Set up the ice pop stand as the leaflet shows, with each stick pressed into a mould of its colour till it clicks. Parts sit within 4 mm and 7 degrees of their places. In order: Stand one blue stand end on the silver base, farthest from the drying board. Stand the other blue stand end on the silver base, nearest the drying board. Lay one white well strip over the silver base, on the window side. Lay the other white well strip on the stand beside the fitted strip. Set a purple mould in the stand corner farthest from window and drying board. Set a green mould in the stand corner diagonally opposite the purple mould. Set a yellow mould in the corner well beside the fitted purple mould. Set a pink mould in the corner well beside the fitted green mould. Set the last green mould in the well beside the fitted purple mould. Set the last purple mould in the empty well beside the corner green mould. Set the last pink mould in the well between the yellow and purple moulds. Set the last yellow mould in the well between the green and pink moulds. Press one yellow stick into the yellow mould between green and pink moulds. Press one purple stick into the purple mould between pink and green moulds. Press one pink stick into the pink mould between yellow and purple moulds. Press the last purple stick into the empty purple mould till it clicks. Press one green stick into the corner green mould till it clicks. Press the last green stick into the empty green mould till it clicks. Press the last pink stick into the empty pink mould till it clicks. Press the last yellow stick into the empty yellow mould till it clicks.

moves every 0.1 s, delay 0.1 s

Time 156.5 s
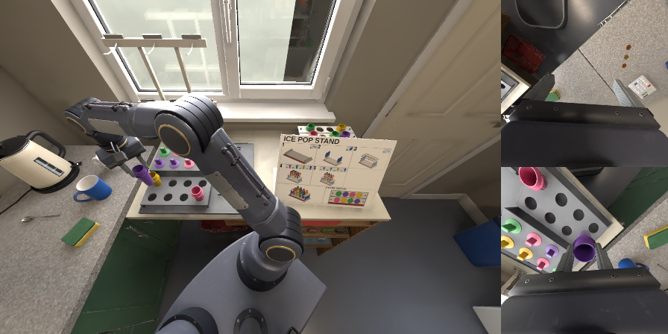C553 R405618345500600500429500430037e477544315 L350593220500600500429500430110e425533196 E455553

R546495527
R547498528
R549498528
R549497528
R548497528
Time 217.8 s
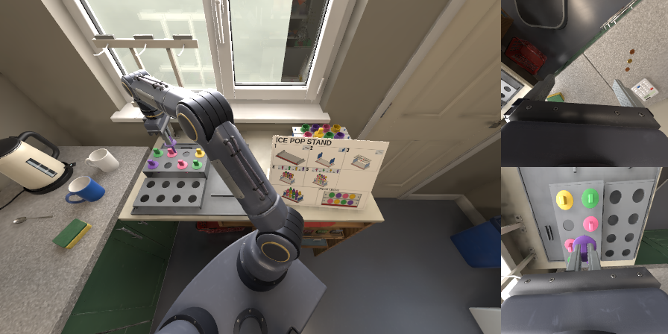C553 R419618379500600500502500400011e476552327 L350593220500600500429500430110e425533196 E455553

R551494518
R551494518
R553494519500501500500
R553494519
R551494518
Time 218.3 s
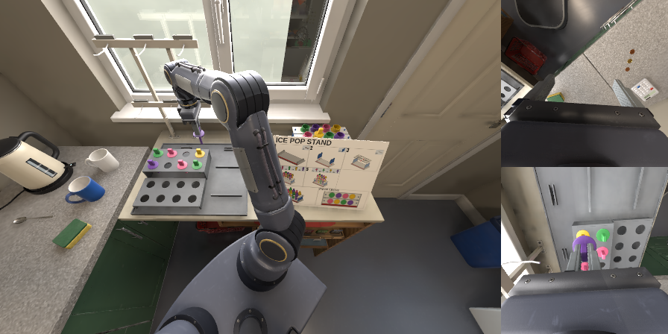C553 R447615389500600500501500400011e494543328 L350593220500600500429500430110e425533196 E455553

R552493518e521495501
R551493518
R550494518
R552494519500501500500
R552494518
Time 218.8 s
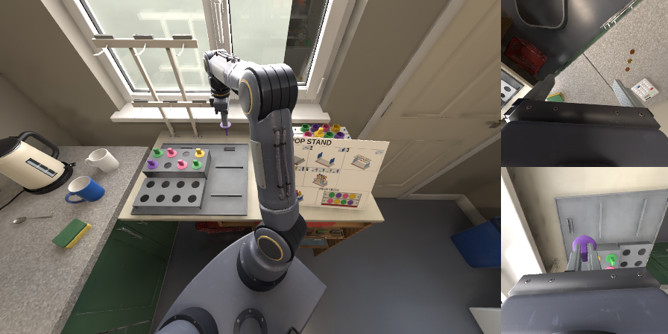C553 R478612401499600500501500400011e509540330 L350593220500600500429500430110e425533196 E455553

R552493518
R551494518
R550494518500501499500
R551494518
R551494518
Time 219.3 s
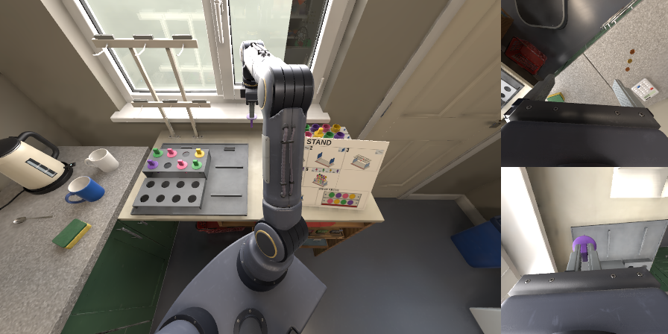C553 R506608411500600500500500400011e516542334 L350593220500600500429500430110e425533196 E455553

R552494518
R551494518
R548494517
R537495513
R525497508
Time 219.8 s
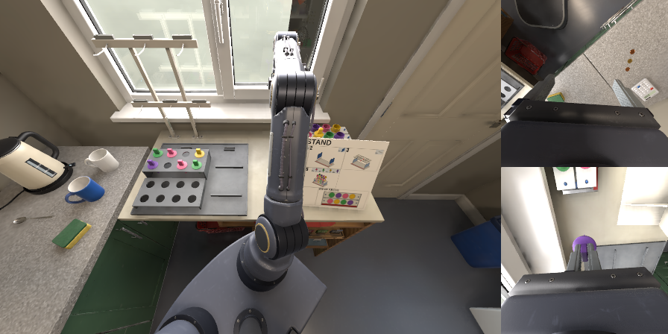C553 R531605420500600500500500400011e522549343 L350593220500600500429500430110e424533196 E455553

R513498503
hold
hold
R500499499
B499499500
